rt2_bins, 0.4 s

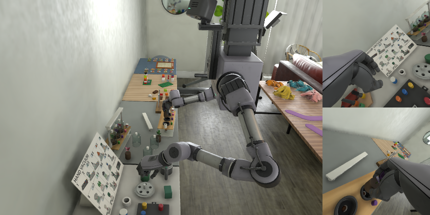R 341 -557 152, 2 -3 -100, 44 -90 4, 29, tips 15 25 124, 22 69 125, 5 69 125, -12 42 58, -28 40 53. L 399 350 322, 16 -5 -99, -95 25 -17, 23, tips 15 -28 124, 22 -66 125, 5 -66 125, -11 -40 66, -27 -38 60. Base. Camera 310 1169 1092, 4 -89 -46, -100 -5 1

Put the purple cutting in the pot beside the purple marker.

0 121 123 120 133 130 127 216 128 128 128 128 128 128 128 128 128 128 128 128 128 128 128 128 128 128 128 128 128 192 128 128 128 128 128 128 128 128 128 128 128 128 128 128 128 128 128 128
